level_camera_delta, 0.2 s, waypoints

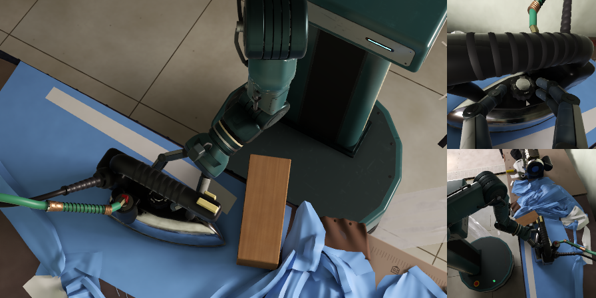R -81 1195 481, -73 46 -51, -64 -19 74, 44, tips 0 -30 122, 10 29 123, -10 29 123. Camera 2045, 1 90 43, 100 -2 0

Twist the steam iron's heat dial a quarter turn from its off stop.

R499500500500500500501t500500500i500500500m500500500
